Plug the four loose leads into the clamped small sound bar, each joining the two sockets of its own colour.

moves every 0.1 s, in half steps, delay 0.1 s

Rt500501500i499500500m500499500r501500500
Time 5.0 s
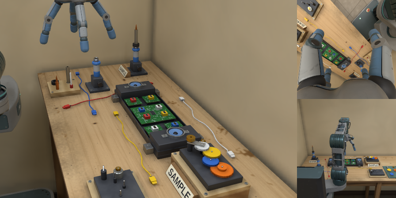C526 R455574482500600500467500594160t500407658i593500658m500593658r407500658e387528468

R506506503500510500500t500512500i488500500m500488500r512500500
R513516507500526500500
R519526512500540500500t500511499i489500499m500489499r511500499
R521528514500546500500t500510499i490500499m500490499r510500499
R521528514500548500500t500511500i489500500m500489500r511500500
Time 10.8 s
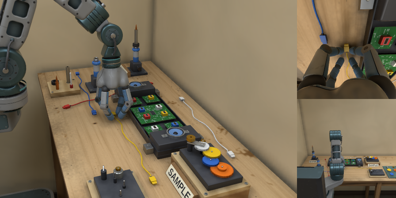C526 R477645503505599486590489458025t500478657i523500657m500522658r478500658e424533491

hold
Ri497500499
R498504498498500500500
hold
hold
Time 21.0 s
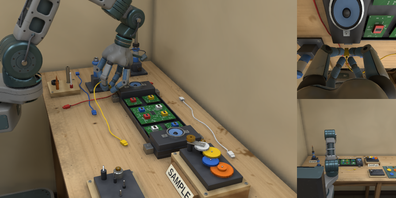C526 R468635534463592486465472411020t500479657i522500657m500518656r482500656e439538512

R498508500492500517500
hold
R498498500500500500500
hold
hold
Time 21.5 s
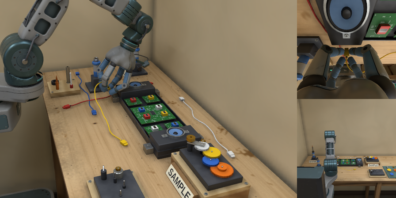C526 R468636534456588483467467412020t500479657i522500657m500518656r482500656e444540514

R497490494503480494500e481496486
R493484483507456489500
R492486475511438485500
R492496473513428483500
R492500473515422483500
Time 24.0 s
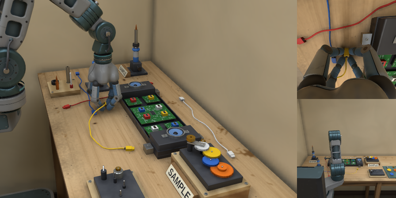C526 R467646518501600497589498455021t500478657i523500657m500518656r482500656e421532491

Rt500495500i505500500m500506500r494500500
Rt500496500
Rt500497500
Rt500498500m500501500r499500500
Rt500498500
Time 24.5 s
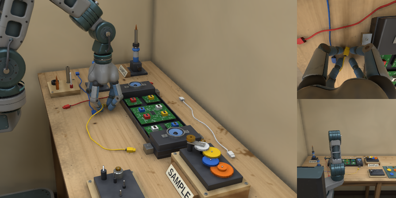C526 R467646518501600497589498455032t500473657i527500657m500524656r476500656e421532491

Ri501500500
R500498500t500500501
R500494500t500501500i502500500
R500484498t500501500i499500500m500502501r498500501
R503468492i500500501m500503501r497500501
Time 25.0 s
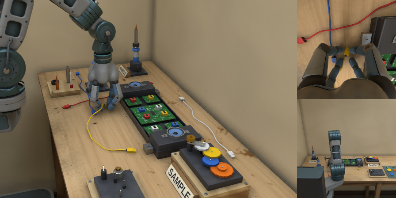C526 R467644518501600497589498455032t500473657i528500657m500524656r476500656e420532491

R503458488t500499500m500504501r496500501
R505452486m500503501r497500501
R505460488
R503478494
R500494498
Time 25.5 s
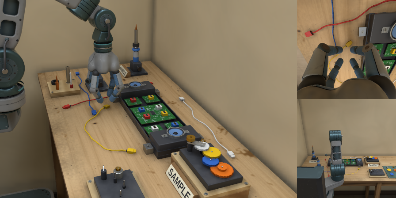C526 R468634515501600497589498455037t500472657i528500658m500528657r472500657e415530487

hold
Rm500501500
hold
R498504502496512500500
R496506502490528497500
R496510502486540497500
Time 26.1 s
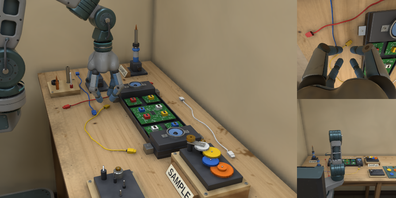C526 R468635515501600495586497450038t500472657i528500658m500529657r472500657e415530487

R494512501484546497500
R494512503482548498500
R496512506482548500500e525514532
R496512504482550502500
R496514502484550505500
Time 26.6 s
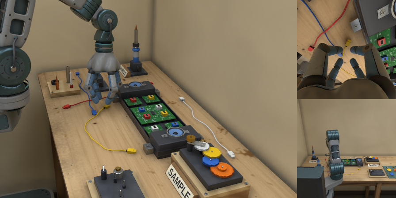C526 R466638515496598479555485418038t500472657i528500658m500529657r472500657e421532496

R497514506486546505500
R498514504486542505500
R498522502490532505500
R500530502494518503500
R500524500
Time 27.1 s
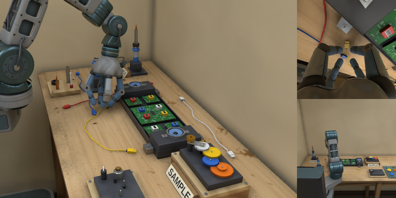C526 R465642516484595472528477407038t500472657i528500658m500529657r472500657e428535503

hold
Ri502500500
Rt500499501
hold
Rt500503501i497500501m500496500r505500500
R500504500t500504501
R500506498500500500500m500496500
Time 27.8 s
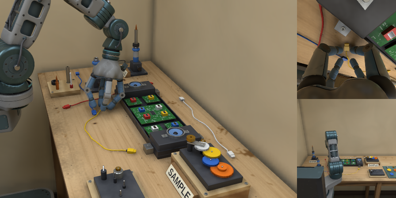C526 R465644516483595472526477406036t500473657i527500657m500528657r473500657e430536504

Rt500505500i496500500m500495500r505500500
R498506498i496500500
Rt500501500i499500500m500499500r501500500
Rt500501499i497500499m500498499r502500499
hold
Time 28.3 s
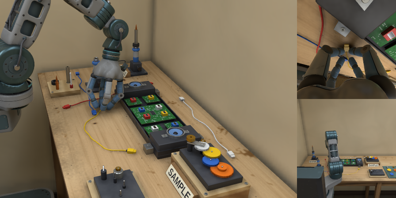C526 R465644517484595472526477406024t500479657i522500657m500522657r479500657e430537504

R498502498
R498496498i498500499m500499499r501500499
R500484500
R506464503502498500500
R517446509504494498500
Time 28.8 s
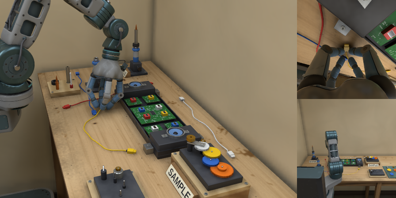C526 R465642516483595472526477406023t500479657i522500657m500520656r481500656e429535503

R537434519508488495500
R550438528513486493500
R552460528513486493500
R542484522510488495500
R525498512
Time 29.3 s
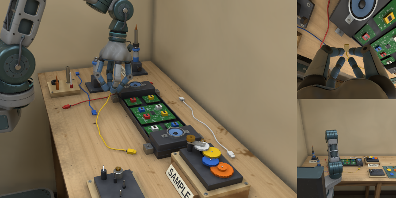C526 R476629522490597480535484408023t500479657i522500657m500520656r481500656e428534502

Ri497500499r501500500
hold
hold
hold
R503504510496500502500
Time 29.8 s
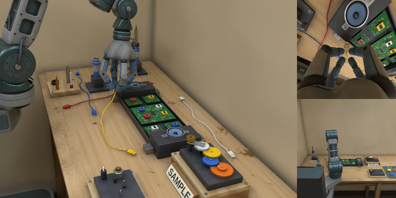C526 R478629523491598481536485408023t500479657i522500657m500520656r482500656e428534502

R508508521492500503500
R510516525490500505500
R507522517
R504524504506500497500
R500522498519500490500
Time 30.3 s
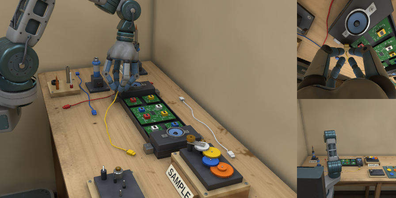C526 R479633527489596476537481409023t500479657i522500657m500520656r482500656e433537508

R499516494527500486500
R497514494529500488500
R498510498519500494500
R498502500508500497500
hold
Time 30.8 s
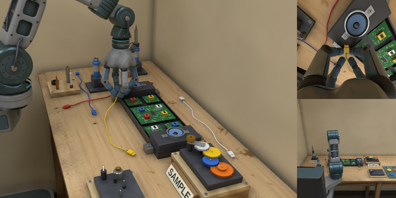C526 R479636527498600494536495407023t500479657i522500657m500520656r482500656e428534498

hold
R500502500504500500500
R500502500504500498500
R500500500504500498500
R500500500
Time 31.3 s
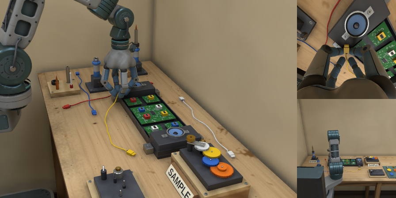C526 R479636527499600496536497407023t500479657i521500657m500520656r482500656e427534497

R500498500
R498492500498502500500
R490482505494516503500
R481474510487534507500
R472480518481550512500
